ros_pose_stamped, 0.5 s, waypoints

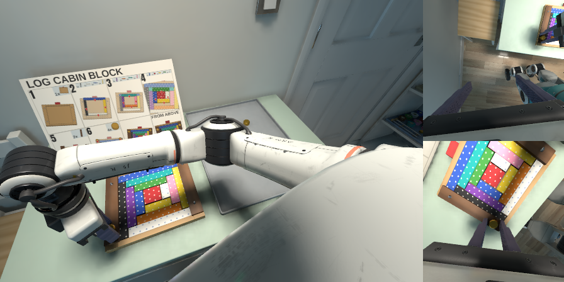R 393 85 44, 0 0 -100, -99 -16 0, 35. L 260 402 307, 0 0 -100, 0 -100 0, 128. Base. Head -34 48. Camera 135 -44 524, 55 -38 -74, -56 -83 0
right_pose: {position: {x: 0.3930, y: 0.0853, z: 0.0440}, orientation: {x: -0.763, y: 0.647, z: 0.001, w: 0.001}}
right_gripper: {position: 0.0354}
left_pose: {position: {x: 0.2597, y: 0.4019, z: 0.3069}, orientation: {x: 1.000, y: 0.001, z: 0.001, w: 0.000}}
left_gripper: {position: 0.1280}
base: {forward: 0.0000, left: 0.0000, turn_left: 0.000}
head: {pan: -0.600, tilt: 0.837}

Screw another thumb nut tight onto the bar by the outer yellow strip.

right_pose: {position: {x: 0.4037, y: 0.0395, z: 0.0769}, orientation: {x: -0.808, y: 0.589, z: 0.000, w: 0.001}}
left_pose: {position: {x: 0.2599, y: 0.4019, z: 0.3068}, orientation: {x: 1.000, y: 0.001, z: 0.001, w: 0.000}}
head: {pan: -0.598, tilt: 0.837}
